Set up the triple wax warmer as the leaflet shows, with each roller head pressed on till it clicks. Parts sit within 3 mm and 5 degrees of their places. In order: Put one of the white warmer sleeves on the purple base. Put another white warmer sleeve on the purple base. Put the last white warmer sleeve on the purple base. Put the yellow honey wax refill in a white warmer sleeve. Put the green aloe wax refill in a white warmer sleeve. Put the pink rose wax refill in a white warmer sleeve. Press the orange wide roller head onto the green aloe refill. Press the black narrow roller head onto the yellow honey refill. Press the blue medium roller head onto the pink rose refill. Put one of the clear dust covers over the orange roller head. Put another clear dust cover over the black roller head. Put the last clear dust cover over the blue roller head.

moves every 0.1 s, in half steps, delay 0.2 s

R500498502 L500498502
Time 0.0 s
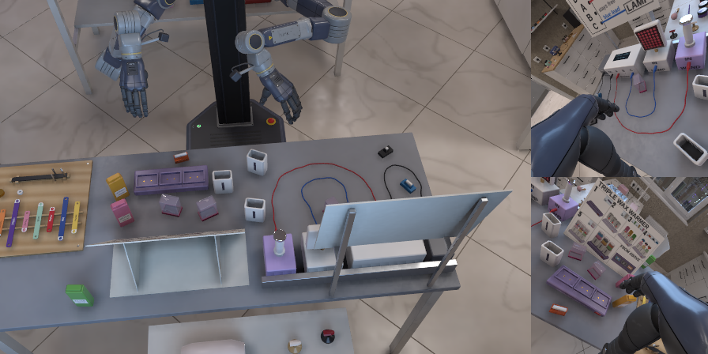C555 R403805536500600500509500400096t515488623i521606624m504606625r487607622l472604602e366817588 L506810529500600500421500561096t515512623i521394624m504394625r487393622l472396602e551772585

hold
Ri501500500r500489501l500498501
Ri502500500m501500500r500458494l502476507
Rm502500500r502437467l506446496
Rm502500500r503451448l507440468
Ri501500500l505464455
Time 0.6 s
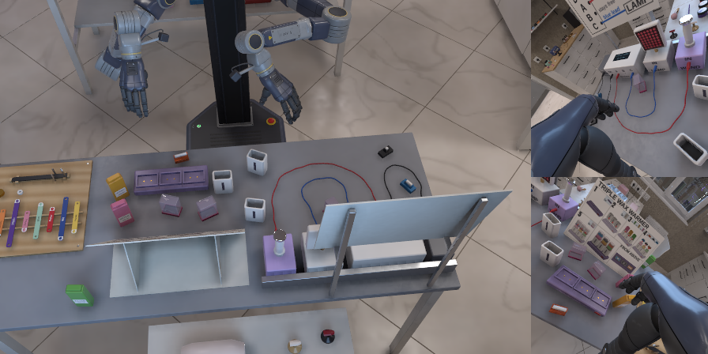C555 R403805536500600500509500400096t515488623i523605624m505606625r489548601l476560605e366817588 L506810529500600500421500561096t515512623i521394624m504394625r487393622l472396602e551772585

Rl501490466
Rl500501485
Rt500501500i500499500m500499500r500501495
R510502502t500509501i500488501m500491500l500501497e498498500 L506500506498502500500
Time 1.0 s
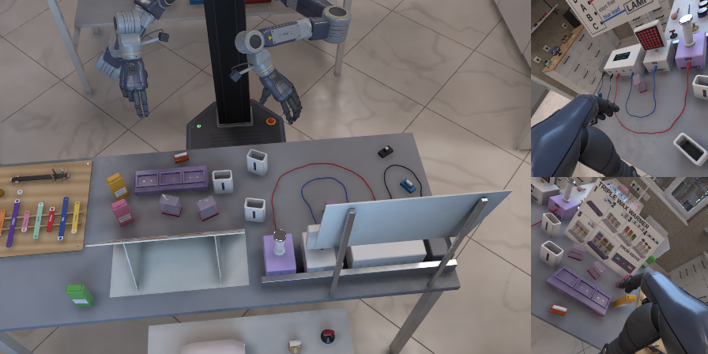C555 R403805536500600500509500400096t515488623i524605624m506606625r490539570l479538562e366817588 L506810529500600500421500561096t515512623i521394624m504394625r487393622l472396602e551772585

R524508498498502500500t500511501i500485501m500488500e494494502 L514498510496508498500e518490516
R544516493496506498500t500514501i500488500m500488500e490488500 L528496516494514498500e538478530
R566524489494510496500t500505500i500496500m500495500e490480496 L542496522492522498500e555482547
R584530487492514494500t500505500i500498500m500495500e494472486 L554496527490528496500e569496559
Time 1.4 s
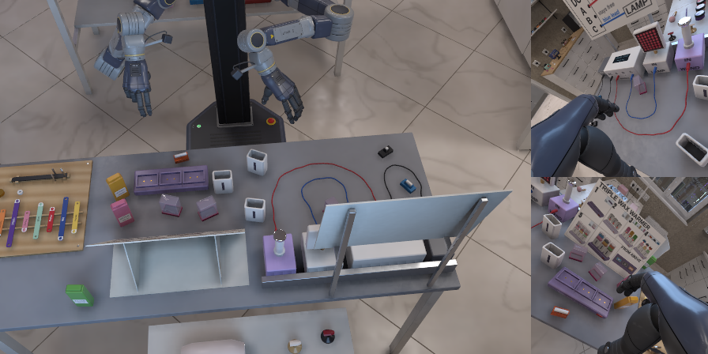C555 R410808534501600498506498400075t515502624i524590625m506593625r490540566l478539559e364816588 L511810531501600497426503567096t515512623i521394624m504394625r487393622l472396602e556770589

R594534485490516494500t500504500i500497500m500498500e516480474 L560496531488530496500e577508571
R600538483490516494500t500515500i500492500m500493499r500500498l501500498e544498465 L562496531486532498500e577516587
R600538483490516494500t500505500i500497500m500497500r500500499l501500500e562508463 L562496531486534498500e573530597
R598538483490516496500t500497500i500503500m500499500r500500501e570510465 L562496533486534498500e565546605
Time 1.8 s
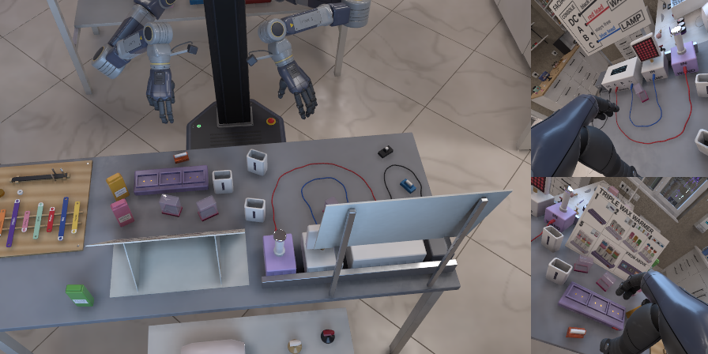C555 R431816530505600491494492401060t515511625i524584625m506588625r490540565l479539558e368812583 L524809537502599487444512582096t515512623i521394624m504394625r487393622l472396602e572770605

R598538483488516496500r500500501l500500501e574508467 L562494533486532500500
R598538483488516496500e578506469 L562494531486532500500
R598538483490516496500e582504473 L562496531486534500500
R596538483490516496500e586502479 L558496531486532502500
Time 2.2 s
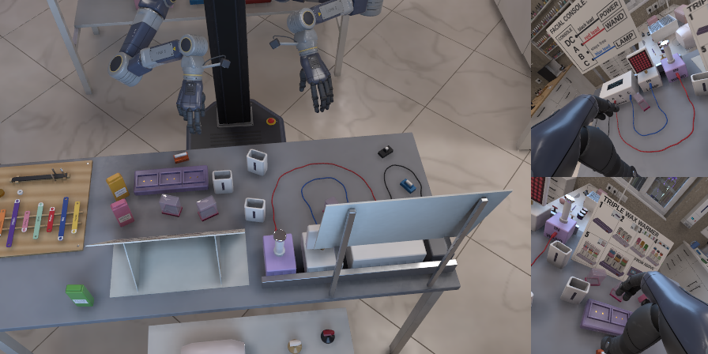C555 R451823526505599484482485403068t515506625i524588625m506588625r490540566l479539559e384813576 L536808542498597477464521591096t515512623i521394624m504394625r487393622l472396602e585780631

R596538483488516496500e588502485 L552496527486528502500
R596542483488516496500e590500489 L540496522490520502500
R594544481488516498500e596506499 L528496514494514502500
R584544483488514498500e594510509 L514496508496508502500
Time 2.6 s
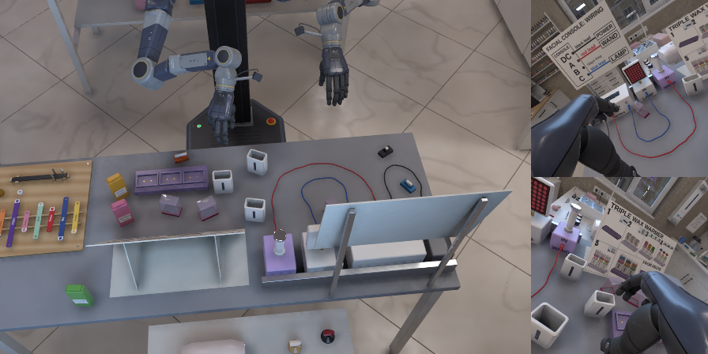C555 R475834521505597474469477408068t515505625i524589625m506588625r490540566l479539559e404813572 L548807548491595469484530594096t515512623i521394624m504394625r487393622l472396602e586791653

R576546487490512498500e582504513
R552542491492510498500e560502511
R524534496496506498500 L496500502
R504522500
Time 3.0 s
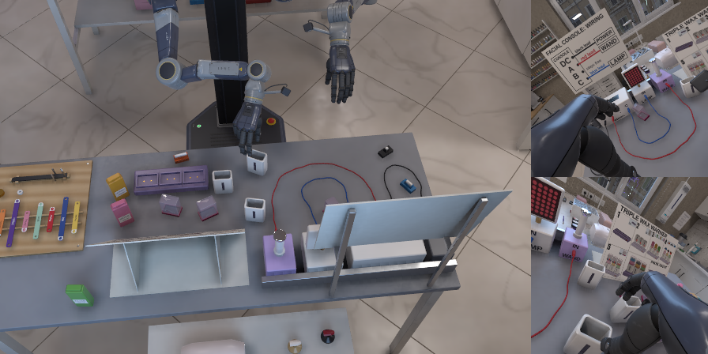C555 R490842518503595468461472412068t515505625i524589625m506588625r490540566l479539559e422814574 L550807548489594468486531594096t515512623i521394624m504394625r487393622l472396602e585792657

hold
hold
hold
hold
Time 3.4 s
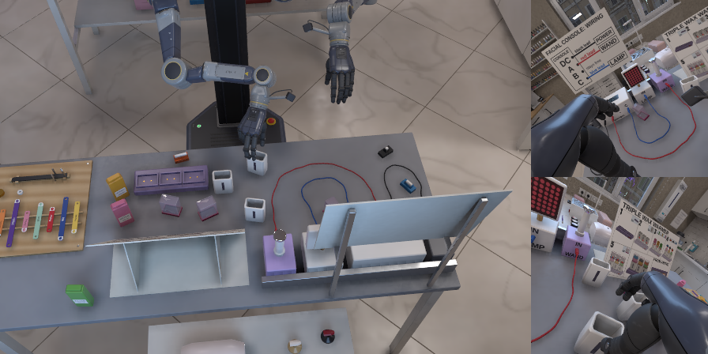C555 R490845518503595468460472413068t515505625i524589625m506588625r490540566l479539559e423816575 L550807548489594468486531594096t515512623i521394624m504394625r487393622l472396602e585792656

hold
hold
R496498502 L496496504
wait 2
Rt500501500i500499500m500499500
R498506502t500505500i500495500m500495500
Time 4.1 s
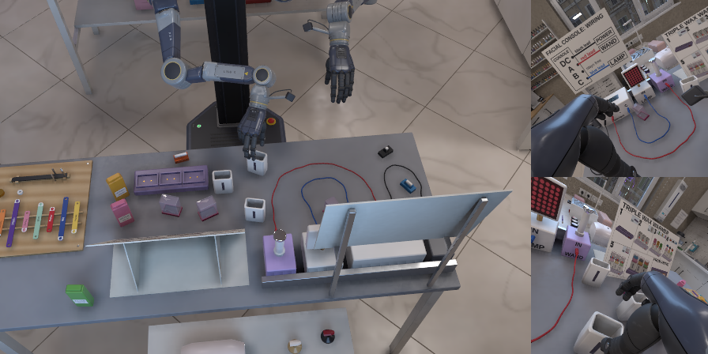C555 R490845518503595468460472413068t515505625i524589625m506588625r490540566l479539559e423816575 L549807549489594468486531594096t515512623i521394624m504394625r487393622l472396602e585792657

R498516502
R496530504498500500500t500504500i500495500m500495500
R496538504t500504500i500495500m500495500
R498540502t500504500i500495500m500495500
R498540502t500504500i500495500m500495500
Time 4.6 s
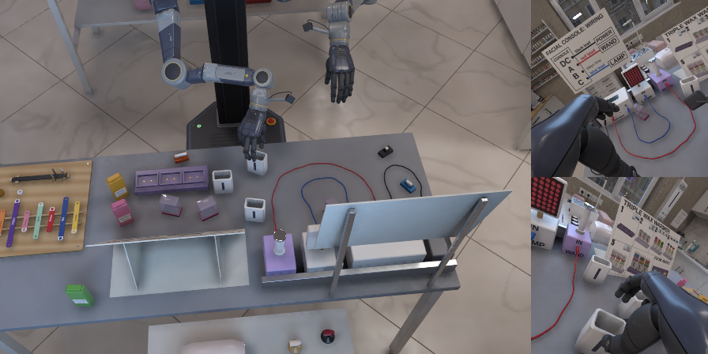C555 R490851518503594467460471413056t515511625i524582625m506581625r490540566l479539559e422818576 L549807549489594468486531594096t515512623i521394624m504394625r487393622l472396602e585792657

R498530502t500504500i500495500m500495500
R498520502t500504500i500495500m500495500
R498508502t500504500i500495500m500495500
Rt500499500i500495500m500495500
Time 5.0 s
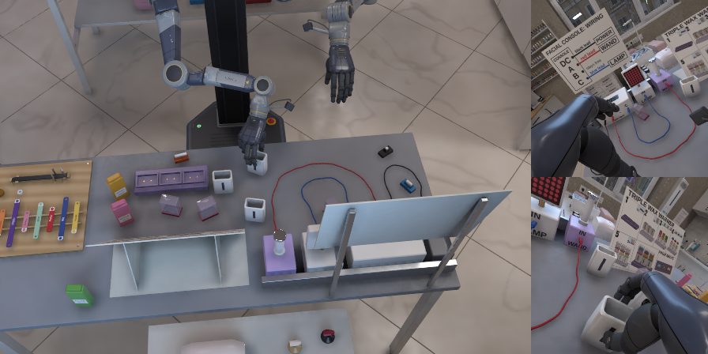C555 R490859518503594467460471413045t515515625i524575625m506575625r490540566l479539559e423821578 L549807549489594468486531594096t515512623i521394624m504394625r487393622l472396602e585792657

Ri500495500m500495500
Ri500495500m501500500
Ri500498500
R498500502t500508499i500498499m500497499r500500499
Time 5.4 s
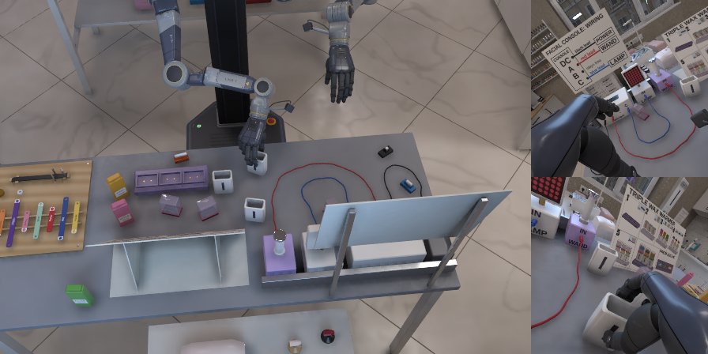C555 R490859518503594467460471413041t515514625i524570626m506571625r490540566l479539559e423821578 L549807549489594468486531594096t515512623i521394624m504394625r487393622l472396602e585792657

Rt501515498i499495498m499493498r500500497l500500498
Rt501519497i499492498m499491498
Rr500500497l501500497
Rt501518497i499490498m500491498r500500497
Rr500500497l501501498
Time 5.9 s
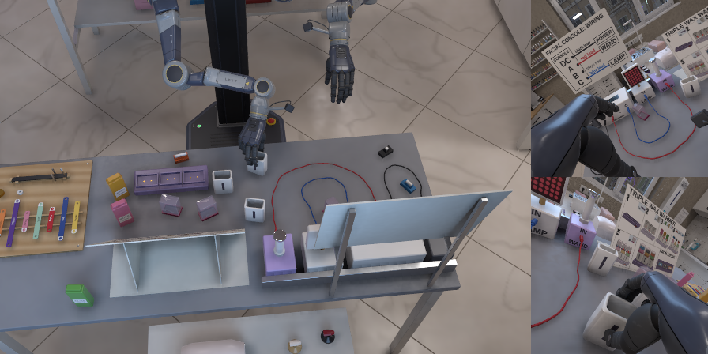C555 R490859518503594467460471413037t515517624i523570625m506570625r490540563l479539557e423821578 L549807549489594468486531594096t515512623i521394624m504394625r487393622l472396602e585792657

Ri499491498m500492497r500500497l500500498
R498496502
R498486502r500501497l500500498e500488492
R494472502
R478456504500496500500
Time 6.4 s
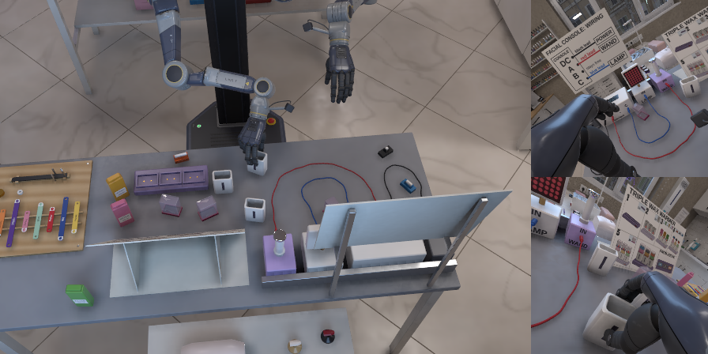C555 R490858518503594467460471413037t515517624i523569625m506569625r491540559l479540554e422820578 L549807549489594468486531594096t515512623i521394624m504394625r487393622l472396602e585792657

R456448511500490500500r499501498l500501498
R430454517500486498500t501519496i499491498m500492498
R410468521500484500500e398518507
R402478521502484500500r500502499l500501499e392520519 L496498502
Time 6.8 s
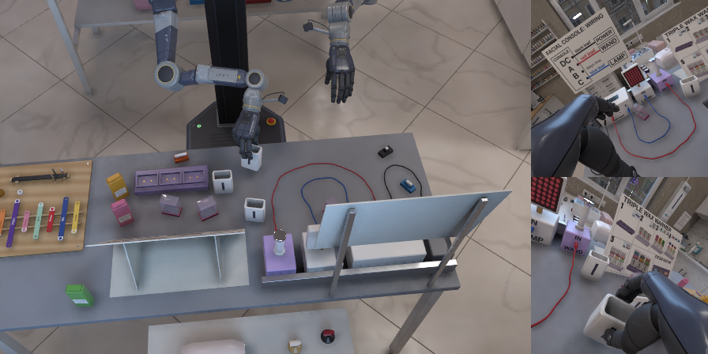C555 R479848520506594468467471410036t515518624i523568625m507568625r490541556l478541551e411821576 L549807549489594468486531594096t515512623i521394624m504394625r487393622l472396602e585792657

R400484519502484500500e392520531
R400486513500484500500e392516539
R400488503500482500500e397510547
R402488491502482500500e405502549
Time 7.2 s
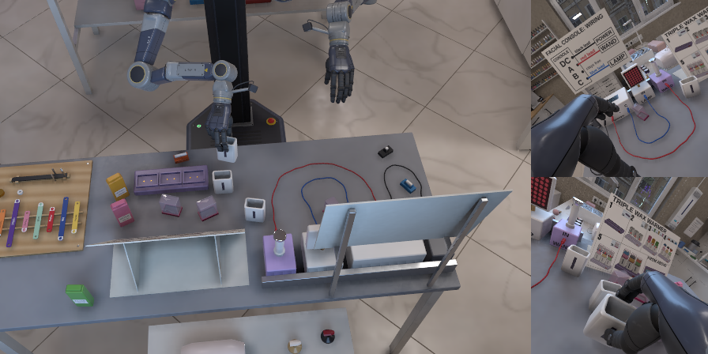C555 R460845523510594469477471407036t515518624i523568625m507568625r490543555l478542551e387825583 L549807549489594468486531594096t515512623i521394624m504394625r487393622l472396602e585792657

R404486479502484500500e415494549
R408484465500484500500e425486545
R411486453500484500500e434480537
R413488445500484500500e446474529
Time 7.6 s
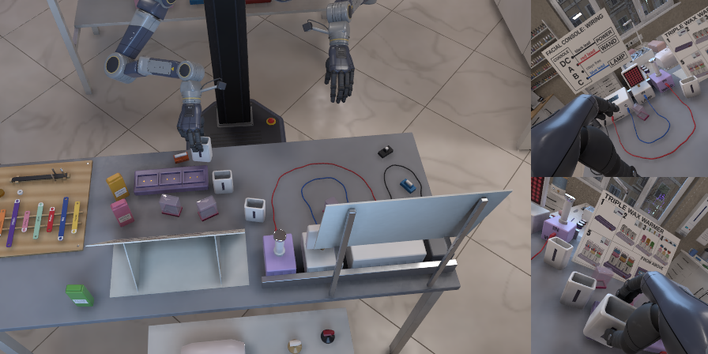C555 R439842519513595471490472404036t515518624i523568625m507568625r490543555l478542551e367825593 L549807549489594468486531594096t515512623i521394624m504394625r487393622l472396602e585792657

R419490443500484500500e456470521
R429500449500486500500e466474514
R442510459500488500500e476482512
R466518476e490496510
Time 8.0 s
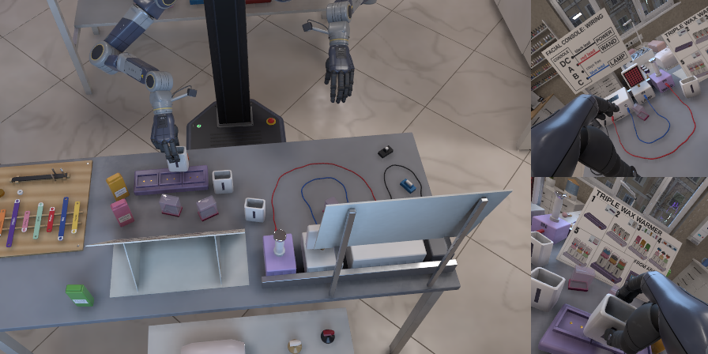C555 R420842505517595474503473404036t515518624i523568625m507569625r490543555l478542551e357819598 L549807549489594468486531594096t515512623i521394624m504394625r487393622l472396602e585792657

R486520492500496500500e498506506
R498514502e500508504
Re500502502
hold
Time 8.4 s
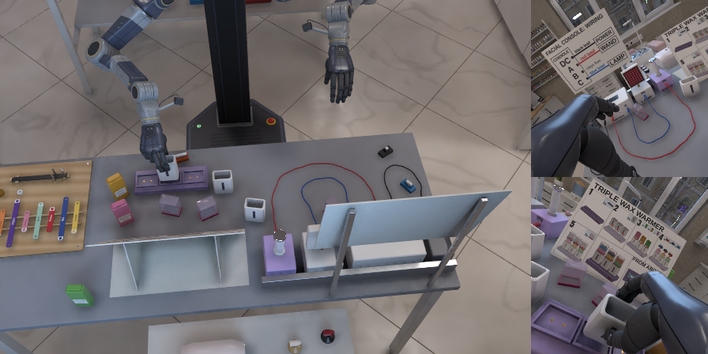C555 R417845503518595475506473404036t515518624i523568625m507569625r490543555l478542551e355819600 L549807549489594468486531594096t515512623i521394624m504394625r487393622l472396602e585793657

hold
Rm499491497
hold
R500498502
hold
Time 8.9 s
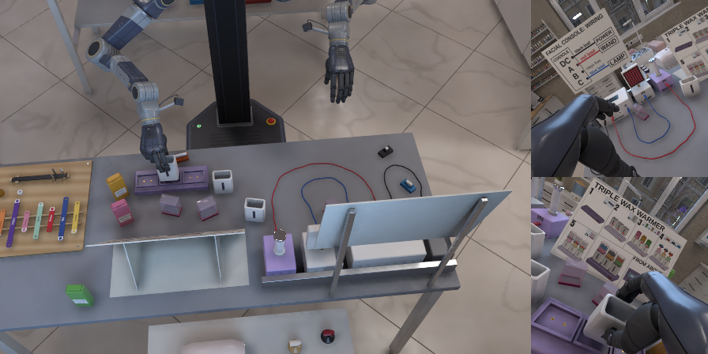C555 R417845503517595474506473404036t515518624i523568625m506568625r490543555l478542551e355819600 L549807549489594468486531594096t515512623i521394624m504394625r487393622l472396602e585792657

R500498502
hold
R500498502
hold
R500500502502500500500
R500500500504500500500
R500502498508498500500
R500504500510498502500
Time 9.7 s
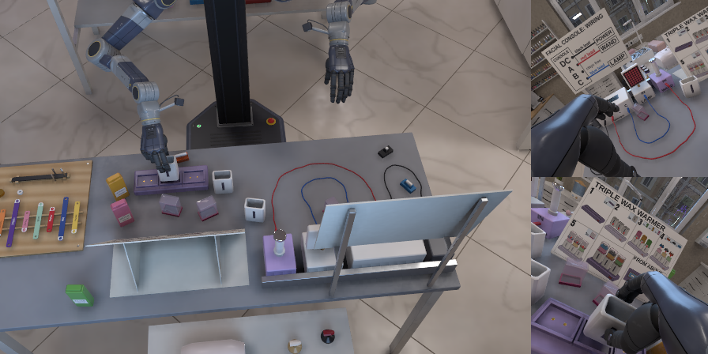C555 R418846503517595476506474404036t515518624i523568625m506568625r490543555l478542551e356818599 L549807549489594468486531594096t515512623i521394624m504394625r487393622l472396602e585792657

R500504500508498502500
R500502498508498502500
R500504500
R500506502502500500500
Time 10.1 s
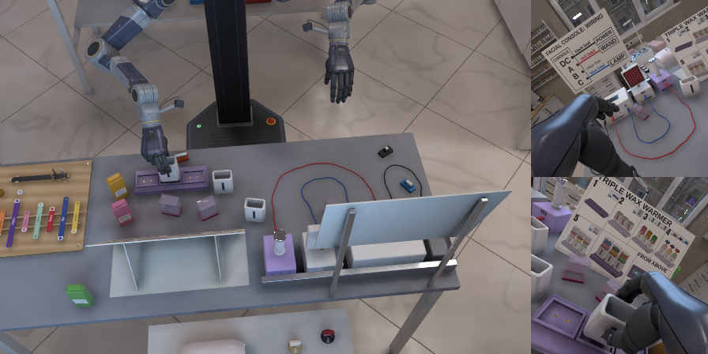C555 R418847502517597482507481402036t515518624i523568625m506568625r490543555l478542551e356815596 L549807548489594468486531594096t515512623i521394624m504394625r487393622l472396602e585792657

R500510502
R500510502
R500508502
R498508502
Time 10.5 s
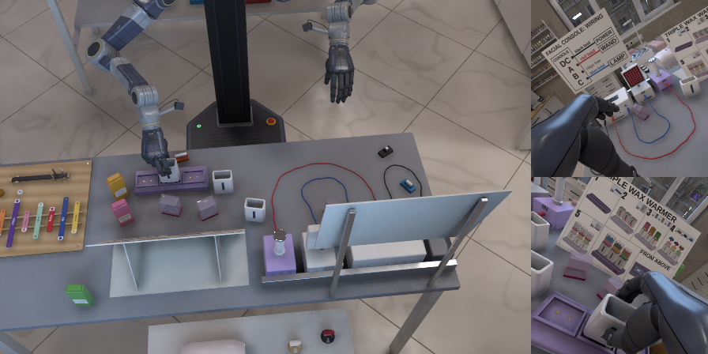C555 R418849502516597484508483402036t515518624i523568625m506568625r490543555l478542551e357816596 L549807549489594468486531594096t515512623i521394624m504394625r487393622l472396602e585792657

R500508502
R500502502
hold
hold
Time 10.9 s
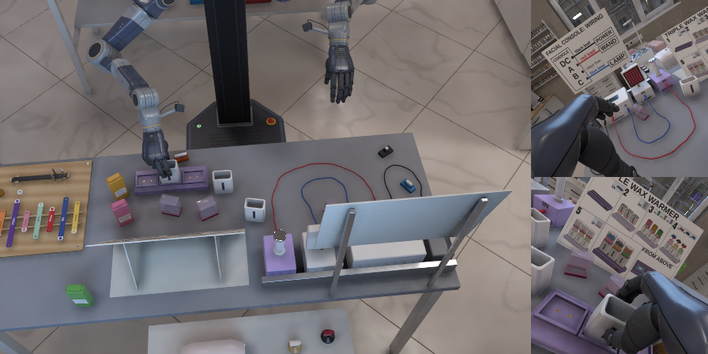C555 R418851502516597484508483402036t515518624i523568625m506568625r490543555l478542551e357817597 L549807549489594468486531594096t515512623i521394624m504394625r487393622l472396602e585792657

hold
Li501500500r500508501l500501501
Li502500500m501500500r500538496l502520507
Lm502500500r502562471l505552498
Li502500500r502552451l507561471
Lr503524453l505539452
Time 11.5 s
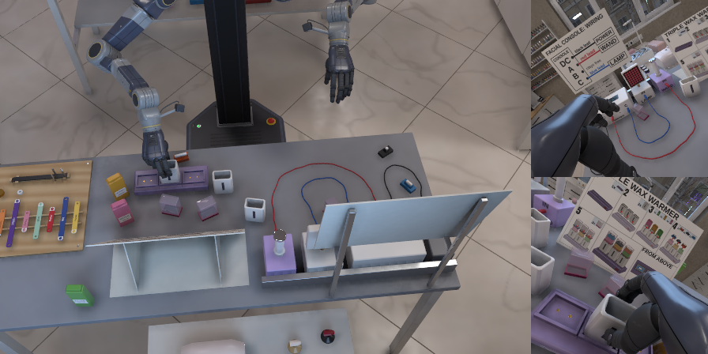C555 R418851502516597484508483402035t515518624i523568625m506568625r490543555l478542551e357817597 L549807549489594468486531594096t515512623i523395624m505394625r488449604l475437606e585792657

Lr501504474l502512465
Ll500499484
hold
Rt500510498i500496499m500495498 L494500496t500492501i500511501m500508500l500499497
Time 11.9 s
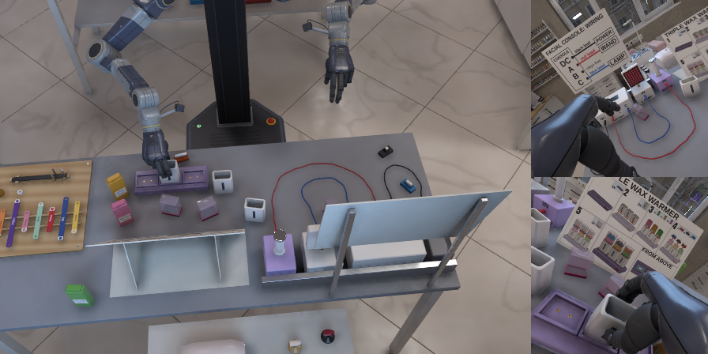C555 R418851502516597484508483402035t515518624i523568625m506568625r490543555l478542551e357817597 L549807549489594468486531594096t515512623i524395624m506394625r490460567l479461562e585792657

R500498502t500501500i500499500m500499500 L486506486500502498500t500488501i500515501m500512500
R500492502t500499500i500502500m500502500 L474512470t500487501i500513500m500512500
R500486502t500498500i500503500m500503500e496486494 L461518452500504498500t500495500i500504500m500510500
R498476500t500497500i500504500m500504500 L451524439500506496500t500494500i500502500m500505500
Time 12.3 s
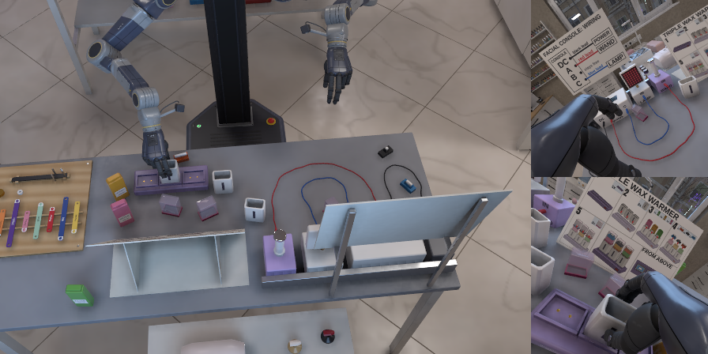C555 R418851502516597484508483402039t514516624i523569625m506569625r490543555l478542551e357817597 L546809545490594468487531594078t515501624i524409625m506405625r490460567l478461560e586792652

R498468502t500493500i500509500m500510500r500499502l500499501 L443528429500506496500i500503500m500501500
R496454506t500490500i500513500m500514500r500498506l501498505 L437530425498506496500t500484500i499509500m500505499r500499498l501500498e483502402
R492432510t501495500r500499504l500499504 L437530425498506496500t500494500i500502500m500503500r500500499l501500500
R478420524496500500500i500506500m500505500r500497504l501498504 L439530425498506496500t500503500i500497500m500501500
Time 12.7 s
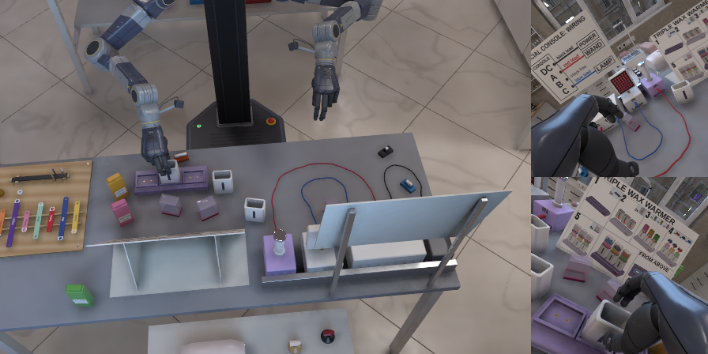C555 R417842503516597484508483402060t514507624i523582625m506583625r490541559l478540554e356813595 L533816527491595469494531595059t515489625i523416625m506413625r490460565l479461559e584793632

R461420544494502500500t500501500r500498504l501499504e460474532 L437530425498506496500r500500501l500500501
R447426561492502500500t500501500l501500504e455478551 L437530425498506496500t500505500i500498500
R443432567492502498500e455488563 L437530425498506496500
R441438571492502498500r500500502e459492570 L439532425498506496500
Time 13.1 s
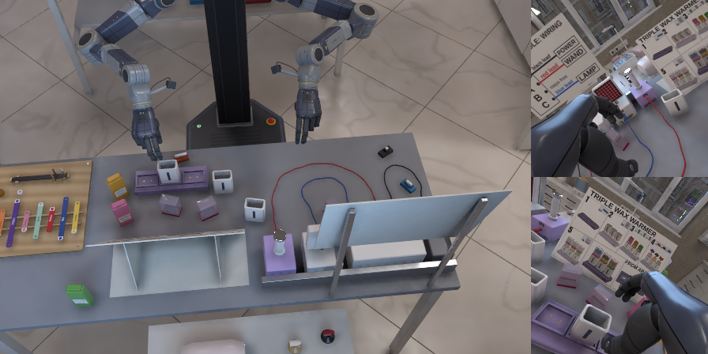C555 R410826511516597479507478403062t515508624i523585625m506585625r490539564l479539558e348807602 L521822511492595469498531595067t515494625i524412625m506412625r490460566l479461560e576795612

R439442571492500500500l500500501 L439532425498506496500
R441446569494500500500r500501501 L439532425498506496500
R447452563494502500500r500501501 L441532425498506496500e429498433
R457460551 L441534425498506496500
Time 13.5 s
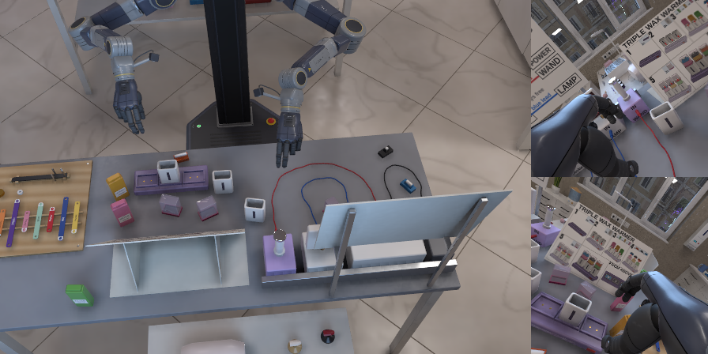C555 R397813525516595473505472404062t515508624i523585625m506585625r490539565l479539560e340806618 L507830494494595469504531595068t515495625i524412625m506412625r490460566l479461560e562796596

R470472536498500500500 L443534425498506496500
R484484520 L447538431498506496500
R494494508 L455540439498504496500
L467538456496502498500
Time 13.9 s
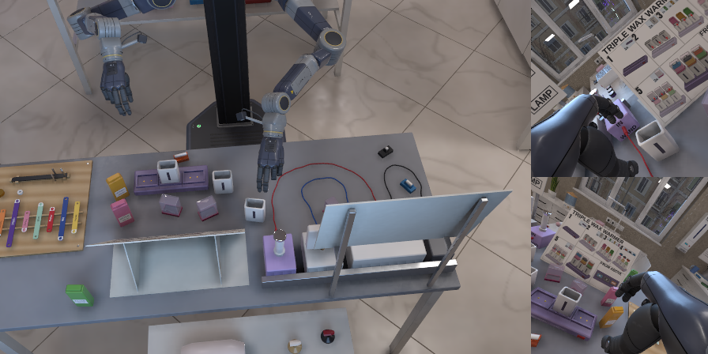C555 R389807533516594471505470405062t515508624i523585625m506585625r490540566l479539560e337806627 L493839476496595470511531595068t515495625i524412625m506412625r490460566l479461560e545796583

L486532478
L500520494498500500500
hold
L502500502
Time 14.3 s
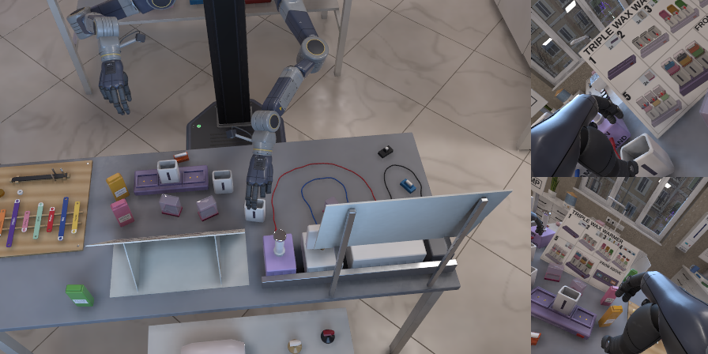C555 R389807533516594471505470405062t515508624i523585625m506585625r490540566l479539560e337806627 L489845471496595469512531594068t515495625i524412625m506412625r490460566l479461560e535799580

hold
hold
L502498504
hold
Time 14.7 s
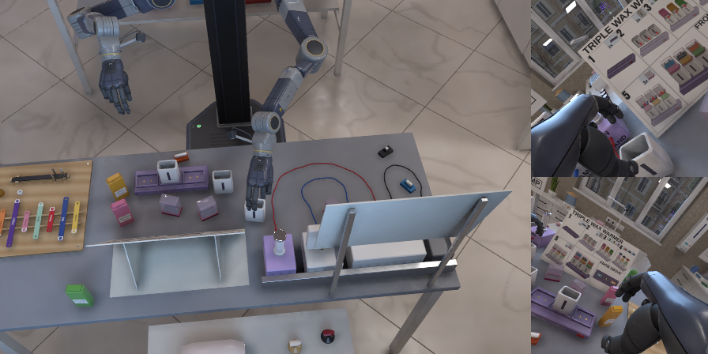C555 R389807533516594471505470405062t515508624i523585625m506585625r490540566l479539560e337806627 L489845471496595469512532594068t515495625i524412625m506412625r490460566l479461560e535799580

hold
R504498504
hold
R502498502
hold
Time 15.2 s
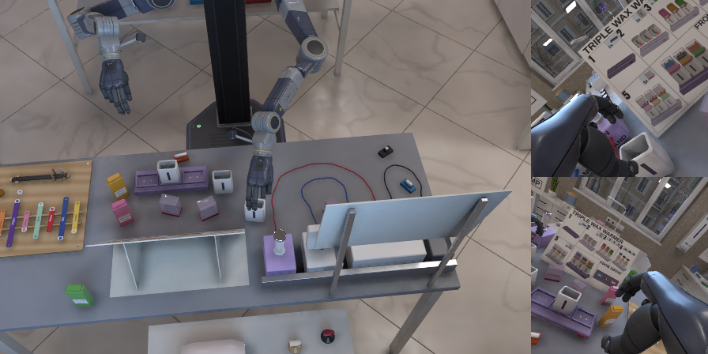C555 R389807533516594471505470405062t515508624i523585625m506585625r490540566l479539560e337806627 L489845471496595469512532594068t515495625i524412625m506412625r490460566l479461560e535799580

Lt500496500i500504500m500504500
L502506502t500495500i500505500m500505500
L502516502i500505500m501505500
L502530502t500496500i500505500m501505500e492508502
L502538502500502500500t500496500i500505500m500505500
L502540504t500496500i500505500m500505500
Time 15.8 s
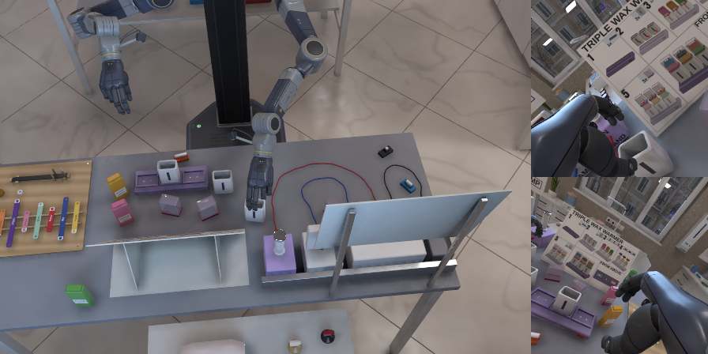C555 R389807533516594471505470405062t515508624i523585625m506585625r490540566l479539560e337806627 L489849471496595468512532594057t515490625i524418625m507418625r490460566l479461560e534800580

L502538504t500496500i500505500m500505500
L502530502t500496500i500505500m500505500
L502518502t500496500i500505500m500505500
L500508504t500501500i500505500m500505500
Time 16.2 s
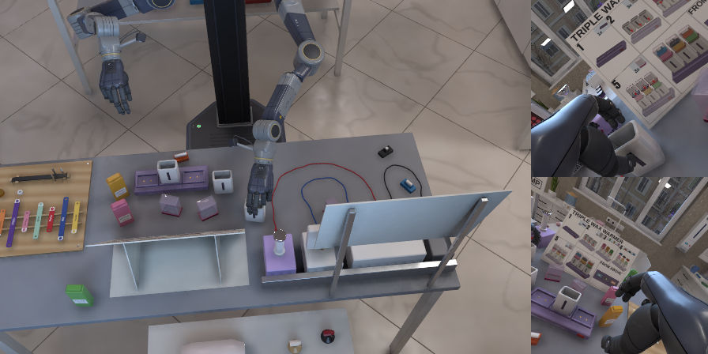C555 R389807533516594471505470405062t515508624i523585625m506585625r490540566l479539560e337806627 L490857471496595469513531594046t515485625i524424626m506424625r490460566l479461560e532804580

Lt500502500i500505500m500505500
Li500506500m500499500
Li500506500m500498500
Lt500492499i500503499m500503499r500500499l500500499
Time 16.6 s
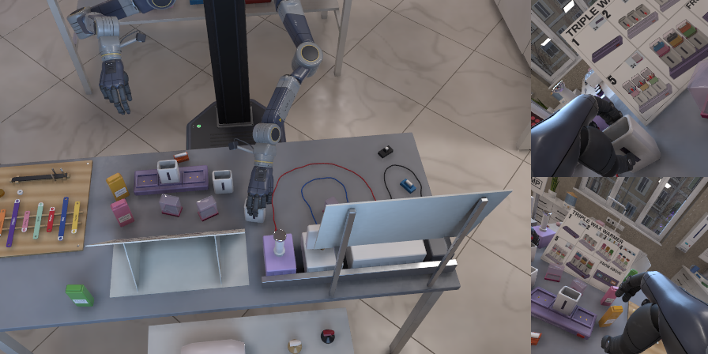C555 R389807533516594471505470405062t515508624i523585625m506585625r490540566l479539560e337806627 L489859471496595469513532594041t515486625i524429626m506429625r490460566l479461560e531804580

Lt501485498i499504498m500508498r500500497l500500497
Lt501480497i499507498m500509498
Li499508498r500500497l501499497
Li499510498m499509498r500500497
